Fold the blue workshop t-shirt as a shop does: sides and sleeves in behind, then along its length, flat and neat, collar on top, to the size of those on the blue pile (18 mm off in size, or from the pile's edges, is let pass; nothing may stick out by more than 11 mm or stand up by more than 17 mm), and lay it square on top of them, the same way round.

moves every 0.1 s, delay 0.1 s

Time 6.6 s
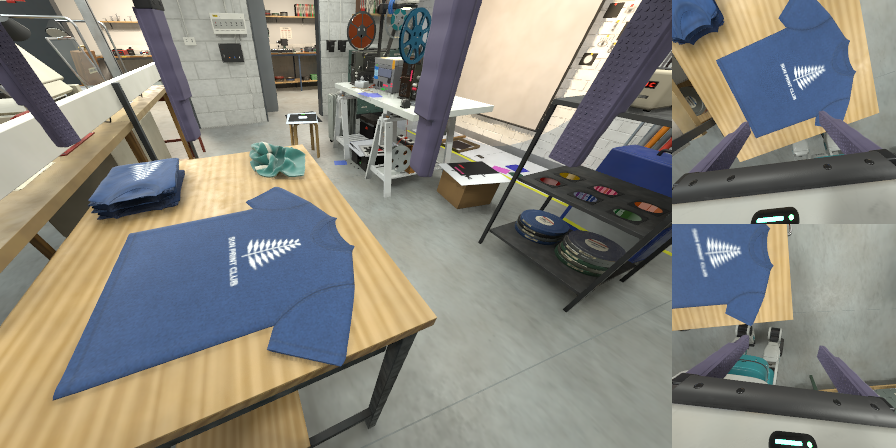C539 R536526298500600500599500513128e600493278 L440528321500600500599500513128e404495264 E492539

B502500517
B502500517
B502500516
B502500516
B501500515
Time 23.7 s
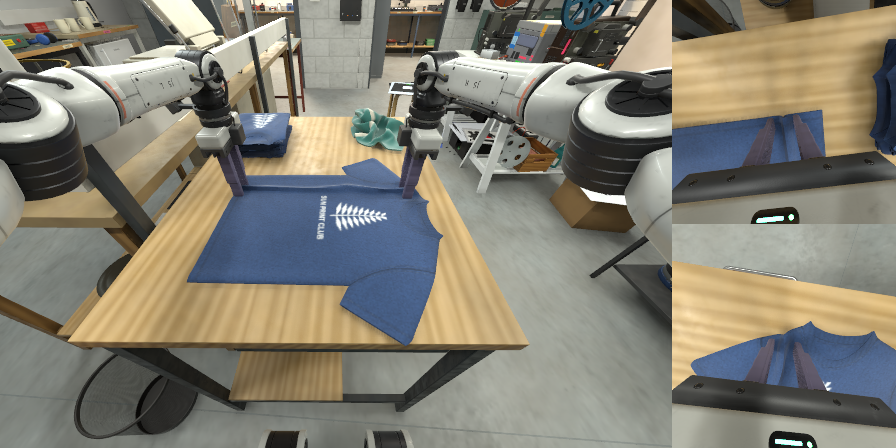C545 R547596372500600500499500400035e568526301 L439596375500600501501499600035e428527300 E500545

R500504501
L500507501
R500505501500500499495 L500506501499500500495
hold
hold
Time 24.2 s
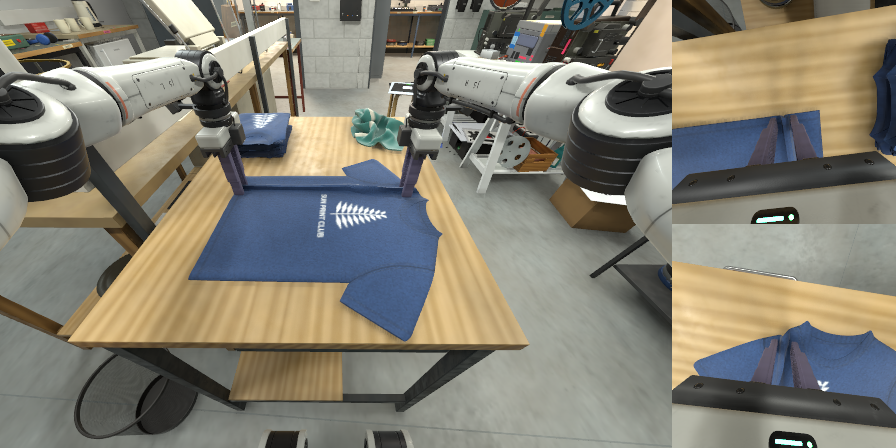C545 R547596373500600500499500400025e567526301 L439596375500600500501500600025e429528301 E500545

hold
R500505501500500500495 L500507500500501500495
hold
L500506500
hold
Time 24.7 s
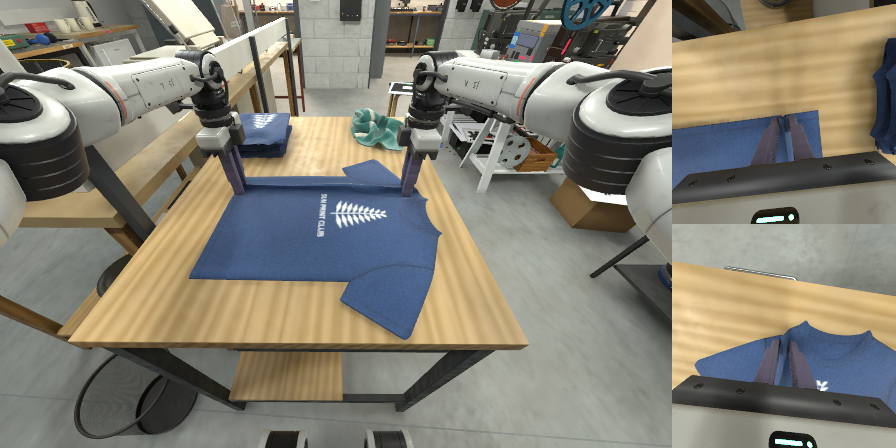C545 R547596373500600501499501400020e568526301 L439596375500600501501499600020e428528301 E500545

R500505500499500500495 L500506500499500500494
hold
hold
hold
R500506501500500500495 L500507501500500500496
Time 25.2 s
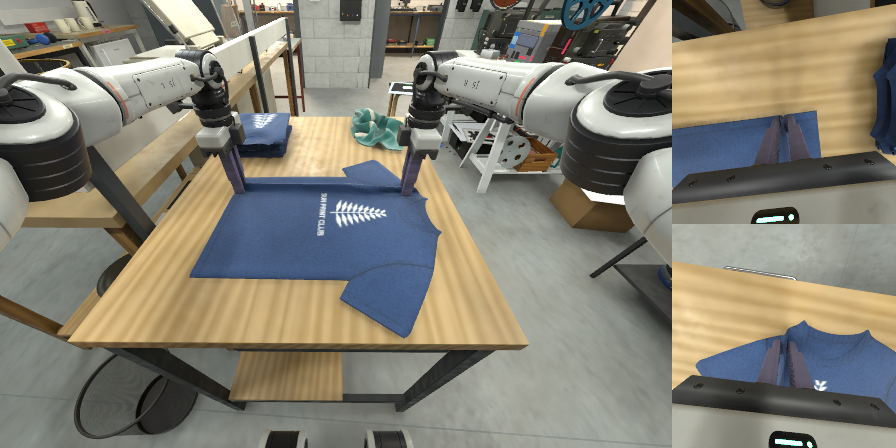C545 R547596372500600500499500400015e567526301 L439596375500600500501500600014e428528301 E500545

hold
R500505501500500500497 L500507500499500500497
hold
L500506500499500500497
hold
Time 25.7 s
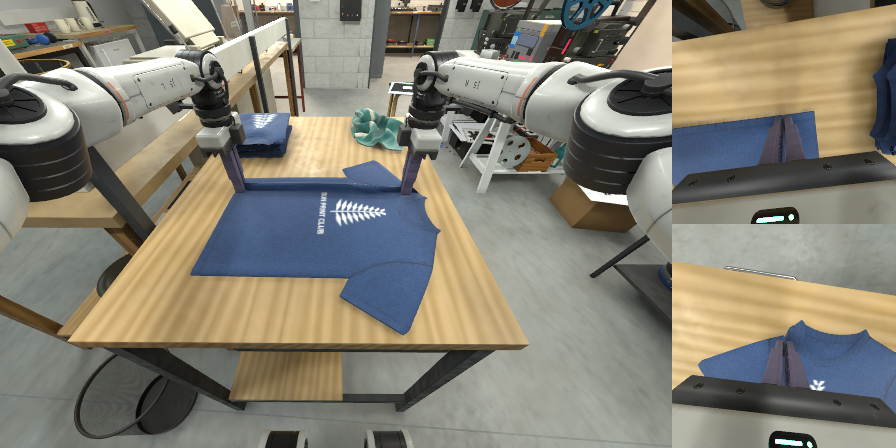C545 R547596373500600501498501400006e568526300 L439596375500600500501500600004e429528301 E500545

hold
hold
L499507500
hold
hold
L500506500
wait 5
R500504500
hold
R500505501
hold
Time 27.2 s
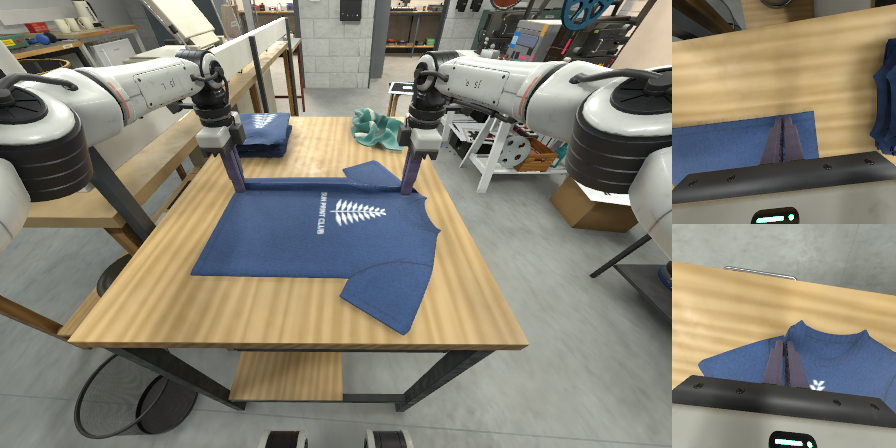C545 R547596372500600501498501400006e568526300 L439596375500600500501500600004e429528301 E500545

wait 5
R500506501
hold
hold
R500505500 L499507500
hold
hold
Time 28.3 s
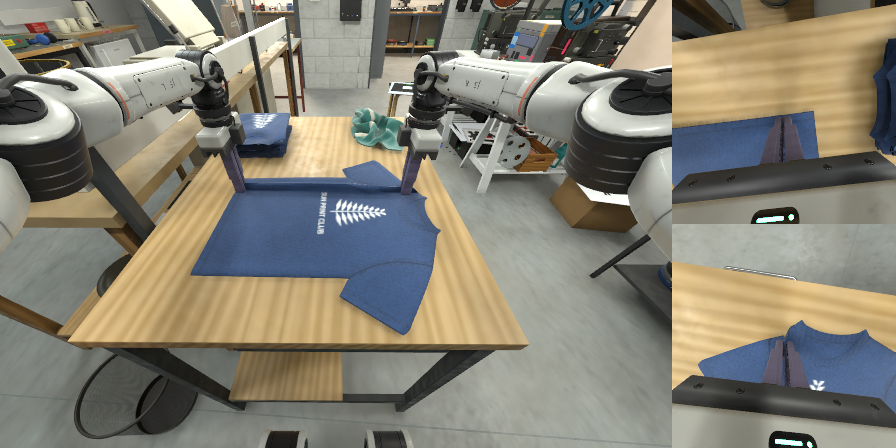C545 R547596372500600501498501400006e568526300 L439596375500600500501500600004e429528301 E500545

L500506500
hold
R500506501
hold
hold
L499507500
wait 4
R500505501
hold
L500506500
R500506500
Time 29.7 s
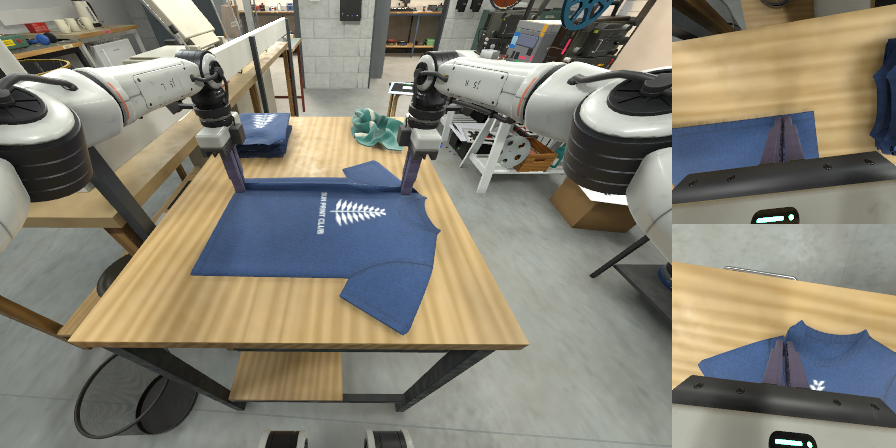C545 R547596373500600500498500400006e568526301 L439596375500600500501500600004e429528301 E500545

hold
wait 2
R500505501 L499507500
hold
hold
L500506500
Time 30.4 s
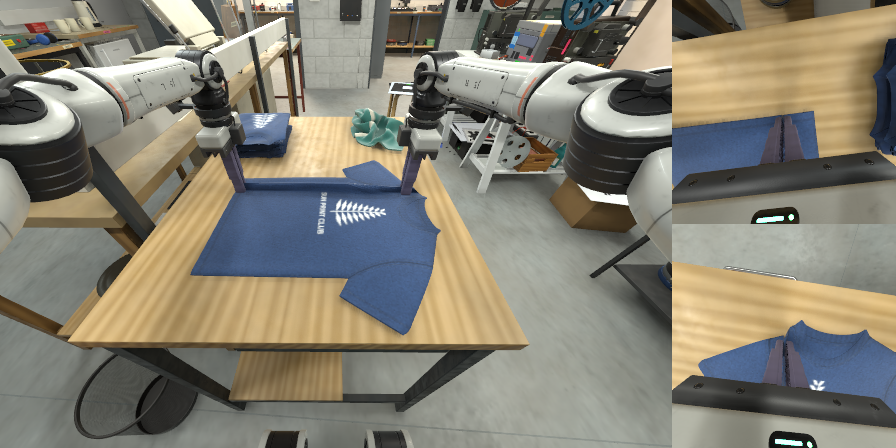C545 R547596373500600501498501400006e568526300 L439596375500600500501500600004e429528301 E500545

R500506500
hold
hold
R500505501
hold
L499507500
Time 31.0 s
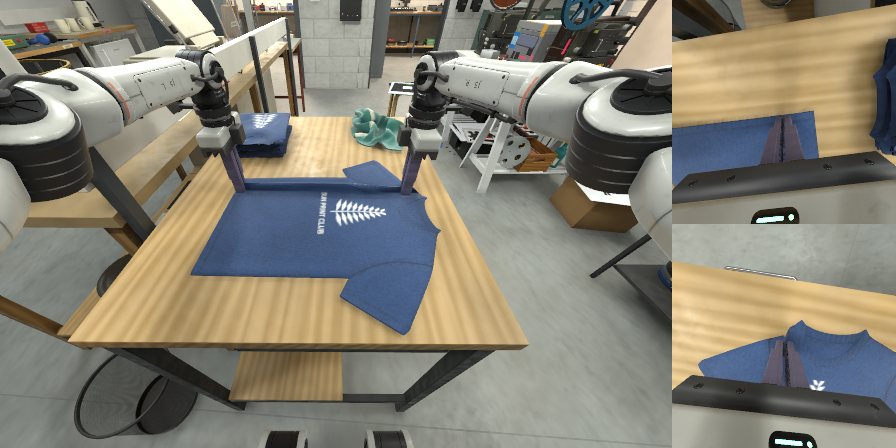C545 R547596373500600501498501400006e568526300 L439596375500600500501500600004e429528301 E500545

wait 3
R500504500 L500505500
R500499501e499496500 L499500500e498495500
R500491501e498489501 L499492500e497488500
R500483500500499500495e499482500 L500483500e498481500
R501476499e500478500 L500476500e500477500
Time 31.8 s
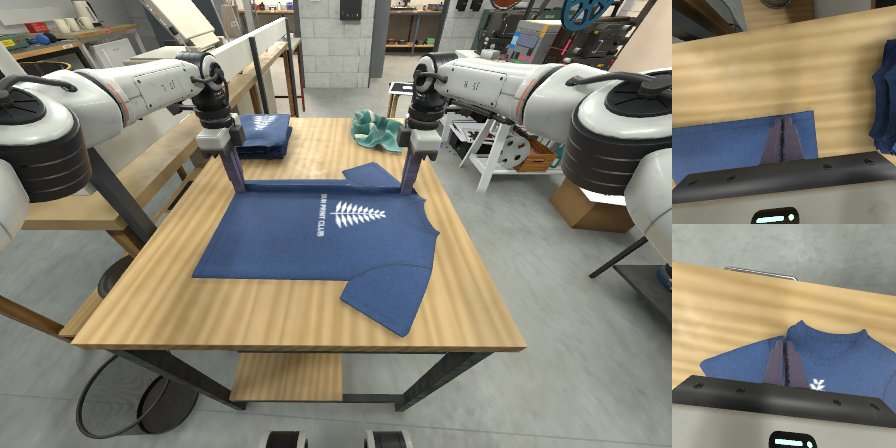C545 R547597372500600500499500400006e568525300 L439598374500600500501500600004e428527300 E500545

R501473500500500500500e499477500 L500473501e501476500
R500475500e499477500 L500475500e500477500
R500477500e499478500 L500478500e500478500
R500478500e500478500 L500478500e500478500
R500480500e500478500 L500479500e500478500
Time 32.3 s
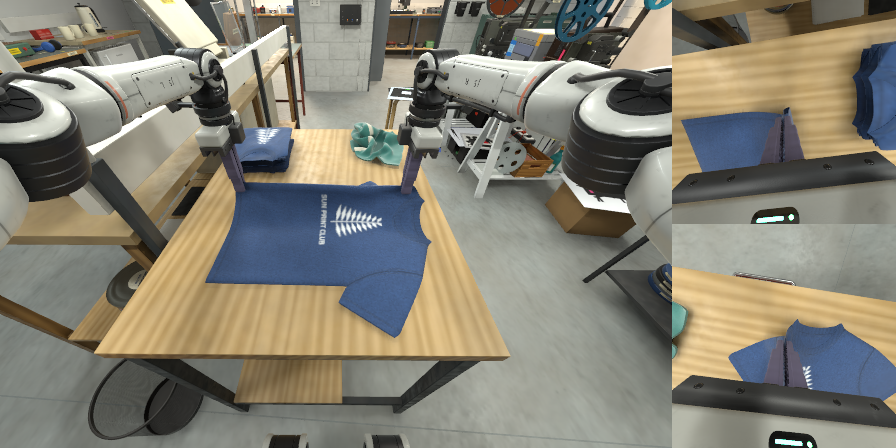C545 R547595372500600500499500400004e568525300 L439596375500600500501500600004e428527300 E500545

R500480500e500478500 L500480500e499478500
R500478500e500478500 L500479500e499478500
R500477500e500478500 L500477500e500478500
R501478500e500478500 L500478500e500478500
R501482500e500480500 L500482500e499479500
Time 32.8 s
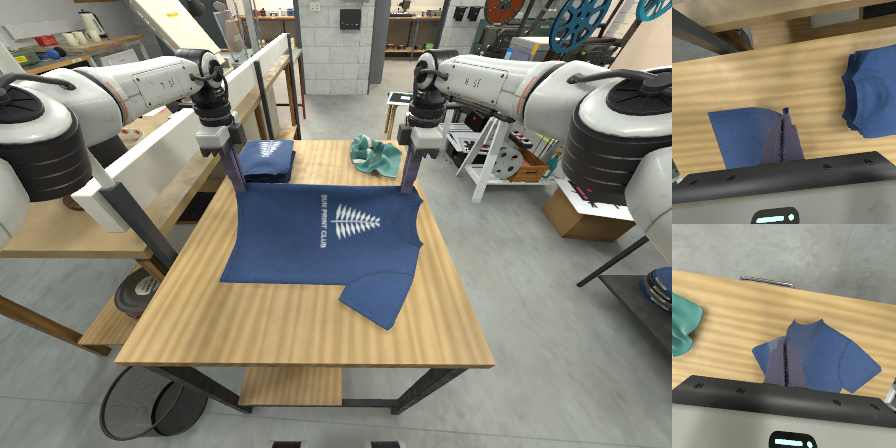C545 R547596372500600500499500400004e568525300 L439596374500600500501500600004e428527300 E500545

R500488500e501484500 L500488500e498483500
R500495500 Le499492499
L500499501
hold
hold
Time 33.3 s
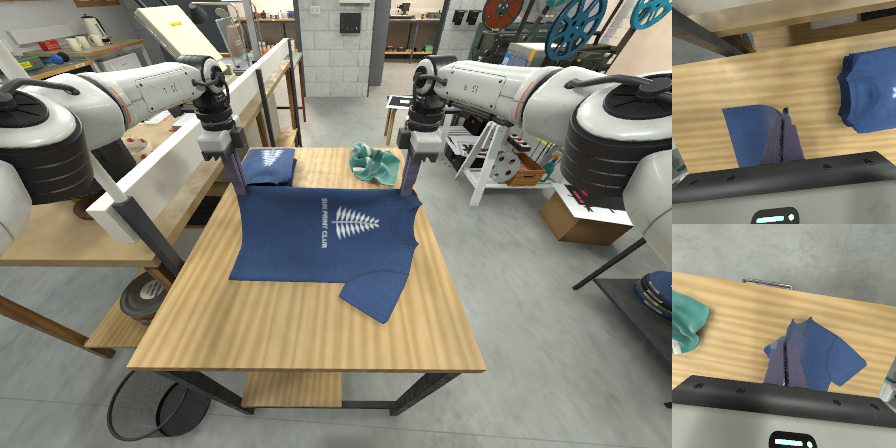C545 R547598372500600500499500400004e568527300 L439598375500600500501500600004e429529300 E500545

hold
hold
hold
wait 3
R500495498 L499495498
R500489496 L499489496
